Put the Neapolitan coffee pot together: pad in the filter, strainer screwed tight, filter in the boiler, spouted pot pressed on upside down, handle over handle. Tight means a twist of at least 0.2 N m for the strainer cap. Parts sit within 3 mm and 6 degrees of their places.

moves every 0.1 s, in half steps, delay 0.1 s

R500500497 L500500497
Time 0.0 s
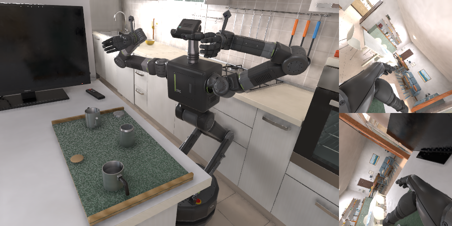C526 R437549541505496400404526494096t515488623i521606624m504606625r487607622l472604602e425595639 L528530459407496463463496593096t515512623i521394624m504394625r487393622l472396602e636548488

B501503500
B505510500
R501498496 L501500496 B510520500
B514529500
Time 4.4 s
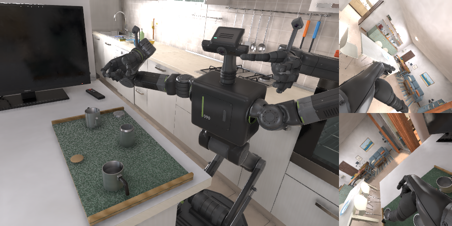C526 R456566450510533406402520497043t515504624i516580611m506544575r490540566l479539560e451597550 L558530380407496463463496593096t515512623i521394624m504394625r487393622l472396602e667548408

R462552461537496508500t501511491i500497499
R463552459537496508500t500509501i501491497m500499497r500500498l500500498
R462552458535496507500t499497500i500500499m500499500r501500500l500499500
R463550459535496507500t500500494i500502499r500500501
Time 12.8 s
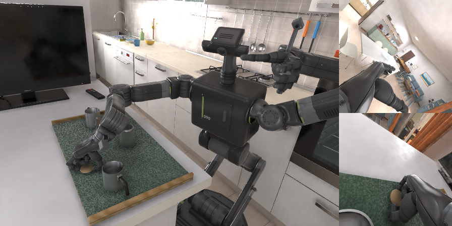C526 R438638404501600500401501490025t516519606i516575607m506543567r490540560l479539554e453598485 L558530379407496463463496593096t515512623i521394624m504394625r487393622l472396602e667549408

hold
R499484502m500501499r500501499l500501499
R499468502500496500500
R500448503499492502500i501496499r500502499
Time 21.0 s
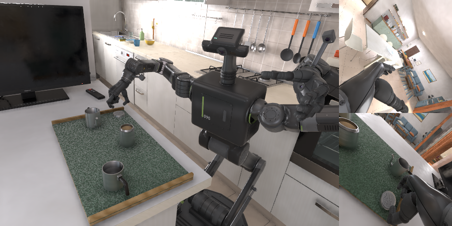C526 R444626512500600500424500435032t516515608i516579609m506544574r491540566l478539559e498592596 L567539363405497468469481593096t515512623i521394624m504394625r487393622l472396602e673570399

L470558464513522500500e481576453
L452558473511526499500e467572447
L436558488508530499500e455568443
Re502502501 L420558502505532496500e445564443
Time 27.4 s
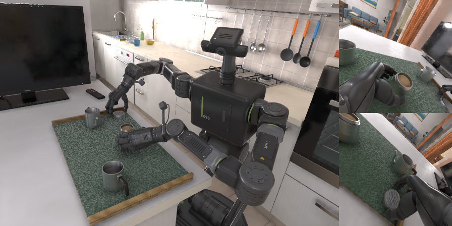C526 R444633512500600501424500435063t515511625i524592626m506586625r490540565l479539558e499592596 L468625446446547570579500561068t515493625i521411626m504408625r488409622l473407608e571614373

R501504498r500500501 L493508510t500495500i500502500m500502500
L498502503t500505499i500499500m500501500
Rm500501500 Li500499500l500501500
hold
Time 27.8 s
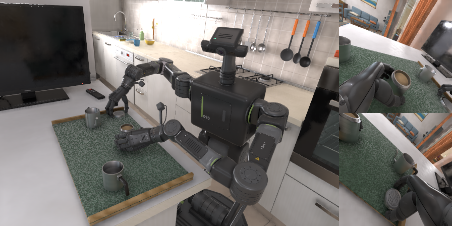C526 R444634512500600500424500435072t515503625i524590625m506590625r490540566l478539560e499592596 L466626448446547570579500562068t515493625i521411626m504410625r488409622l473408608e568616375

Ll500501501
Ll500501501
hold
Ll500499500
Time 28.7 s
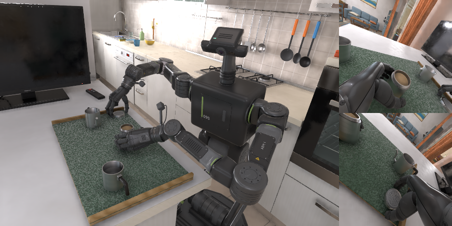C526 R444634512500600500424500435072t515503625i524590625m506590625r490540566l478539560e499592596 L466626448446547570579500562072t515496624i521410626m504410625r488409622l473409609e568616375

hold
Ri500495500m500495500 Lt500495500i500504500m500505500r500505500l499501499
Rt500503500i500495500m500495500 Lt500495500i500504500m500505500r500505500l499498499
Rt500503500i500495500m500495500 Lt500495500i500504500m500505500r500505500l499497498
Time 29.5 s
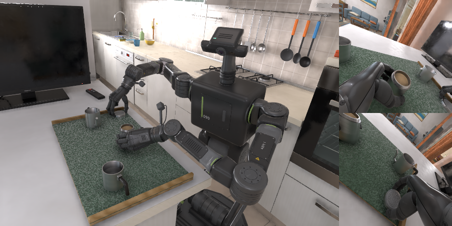C526 R444634512500600500424500435056t515508625i524578626m506579625r490540566l478539560e499592596 L466626448446547570579500562057t515491624i521420626m504418625r488421622l473417611e568616375

Rt500514499i500494499m500494498r500500499l500500499 Lt500491500i500503500m500502500r500501500
Rt501529496i499488498m500488497r500500497l501500497 Lt501476497i500509499m500507499r500502500l500499500
Rt502538492i498484497m500484495 Lt502463492i500515497m500510498r500504499
Rt503536492i498484497r500500497l501501497 Lt502463491i499518496m500509498l500501500
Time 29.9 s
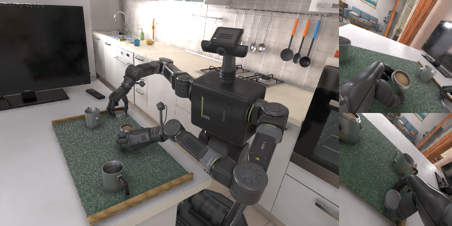C526 R444634512500600500424500435052t515510625i524577625m506578625r490540564l479539558e499592596 L466626448446547570579500562054t516488624i521421626m504419625r487421622l473410609e568616375

Rt503537491i498480496m499480494r500500497 Lt502463491i499521496m500512498r500506499
Rr500500497l500500498 Ll500501500
Rr500500497l500500498 L501500498l500502501
Lr501506499
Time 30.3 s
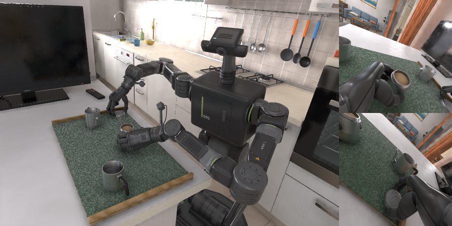C526 R444634512500600500424500435051t515511624i524576625m505578625r490540560l479540555e499592596 L466626448446547570579500562052t516487624i521421625m504419625r487422622l473412609e568616375

Rt503538491i498481496r500501497l500501498
R501492498 Lt501463491l500499500
R501478498500498500500
R502460497499496502500r499501499l500501498
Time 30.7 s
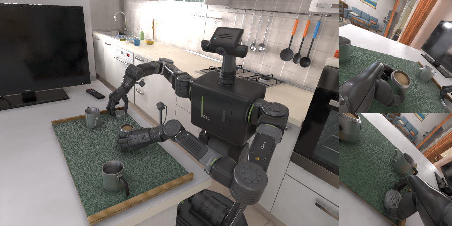C526 R444633512500600501424500435051t515510625i523576625m505577625r490541557l479541552e499591596 L466626448446547570579500562052t516488624i521421625m504420625r488422622l472413610e568616375

R505442486499490502500
R512432469500484500500e459508484
R521436440501480498500r500502499
R528446418501476498500
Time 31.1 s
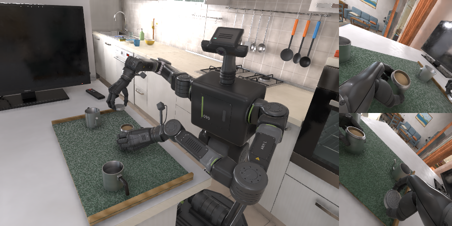C526 R446621507499600500430499428051t515510625i523576625m505577625r490542556l478542551e495592595 L466626448445547570579500562052t516488624i521421625m504420625r488422622l473413610e568616375

R532454406500474500500
R534460403498474499500
R536464401498474499500
R534468400500474500500
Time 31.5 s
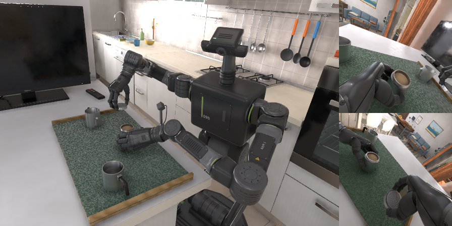C526 R452611487500600500445500416051t515510625i523576625m505577625r490543556l478542551e475592583 L466626448446547570579500562052t516488624i521421625m504420625r488422622l473413610e568616375

R535470398500476500500
R535470398500476500500e425492394
R536472401500474500500e439490395
R537476402499472502500e450492394
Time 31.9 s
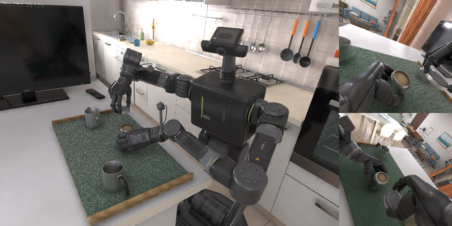C526 R459605466500600500462500408051t515510625i523576625m505577625r490543556l478542551e456592560 L466626448446547570579500561052t516488624i521421625m504420625r488422622l473413610e568616375

R534492410497472500500e465498408 Lt500463491
R527506425498476499500e478500430
R516524459500482500500
R507532488499488502500
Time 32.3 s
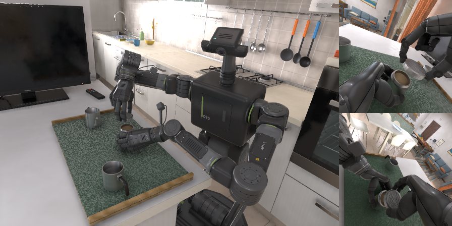C526 R466605448501600500480500402051t515510625i523576625m505577625r490543556l478542551e448591540 L466626448446547570579500561052t516488624i521421625m504420625r488422622l473413610e568616375

R503522502
Rt502538491
hold
L503500500500500500500
R503498500
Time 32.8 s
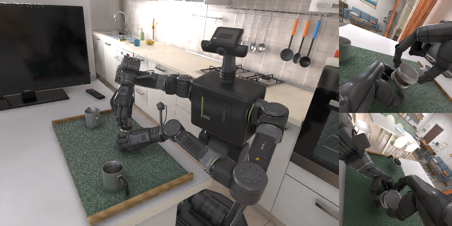C526 R466609448500600500484500401051t515510625i523576625m505577625r490543556l478542551e448593540 L466626448446547570579500562052t515488624i521421625m504420625r488422622l473413610e568616375

R504502498501500498500
R505506496
R504508495501500498500
R504506495501500498500
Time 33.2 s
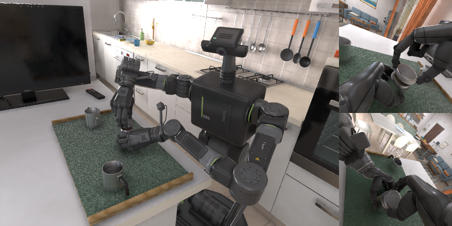C526 R466610447501600500484500401051t515510625i523576625m505577625r490543556l478542551e448593540 L466626448445547570579500562052t515488624i521421625m504420625r488422622l473413610e568616375

R505506496
R504508498501500498500
R503508500
R503508500
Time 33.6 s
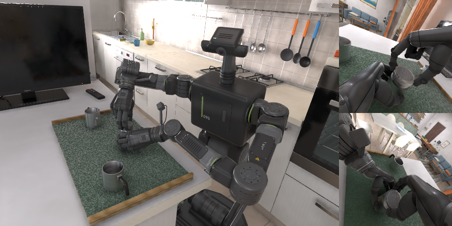C526 R467612447502600501484502401051t515510625i523576625m505577625r490543556l478542551e448594539 L466626448445547570579500562052t515488624i521421625m504420625r488422622l473413610e568616375

R503508500
R503506500
R503504500
hold
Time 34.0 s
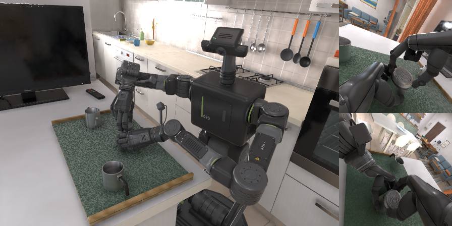C526 R467614447502600501484501401051t515510625i523576625m505577625r490543556l478542551e448594540 L466626448445547569579500562052t515488624i521421625m504420625r488422622l473413610e568616375

R503498500t501538491m501482495 L503498500
Lt499463491
hold
R503498500
hold
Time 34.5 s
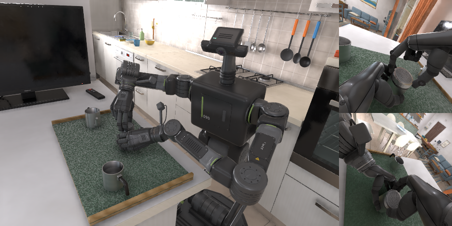C526 R467614447502600501484501401052t515510625i524576625m507577625r490543556l478542551e448594540 L466626448445547570579500562052t515488624i521421625m504420625r488422622l473413610e568616375

hold
R501500498502542501500
R500500500502584501500
R500500500502602501500
R500500500502604501500e491468420
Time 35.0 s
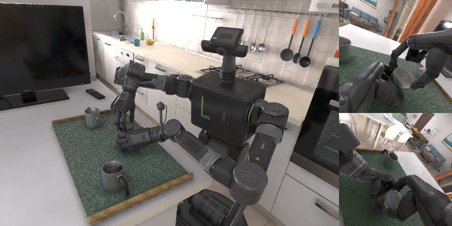C526 R466614447502600501455502411051t514510624i524576625m507578625r490543556l478542551e447593536 L466626448446547570579500562052t515487624i521421626m504419625r488421622l473413610e568616375

R500500500502604501500e497442419
R500500500503604502500t505538491e506408426
R500500503504604501500e519394426 Le500500500
R500500503503604500500e532392432
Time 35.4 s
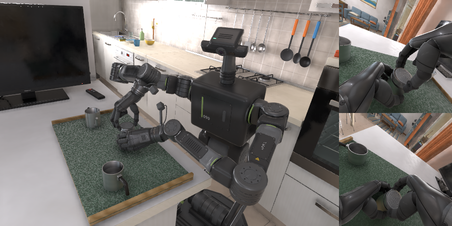C526 R466614447502600499406502467051t513510624i524576625m507578625r490543556l478542551e447581520 L466626448446547570579500561052t514488624i521421626m504419625r488421622l473413610e568616375

R500500503502606501500e543392434
R502500504504604501500e552398439
R503500502503602500500e557408445
R503500502503604500500e567410448 Lt501463491m501512497r500506499
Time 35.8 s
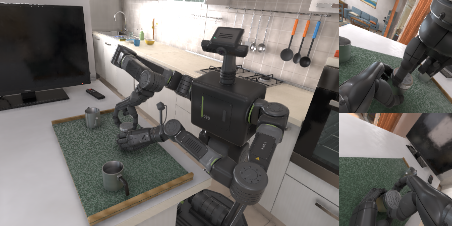C526 R465614447501600499409501542051t514510624i524576625m507578625r490543556l478542551e455558507 L466626448446547570579500561052t514488624i521421626m504419625r488421622l473413610e568616375

R503498502500604500500t506538491m499481495e561432453
R503498502499604502500
R503498502500604500500e509500472
R503500502500602500500
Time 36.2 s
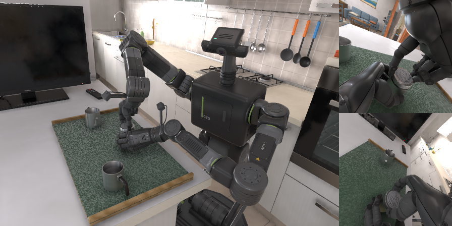C526 R466614448500600500465500593051t515510625i524576625m507577625r490543556l478542551e466545497 L466626447446547570579500561052t514488624i521421626m505419625r487421622l473413610e568616375

R504500501502602501500
R504500501500602500500
R504500501500602500500 L502498501
R504500501500604500500e464532543 Lt502463491
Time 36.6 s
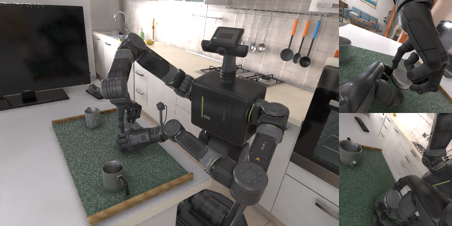C526 R466614448499600501539500592051t516510625i524576625m507577625r490543556l478542551e465547496 L466626447446547570579500562052t514487624i521421626m505419625r487421621l473413610e568616375

R503500500500604500500e454546560
R503500500500602500500e454550573
R503500500499604502500e460548585
R503500500499604502500e469544592
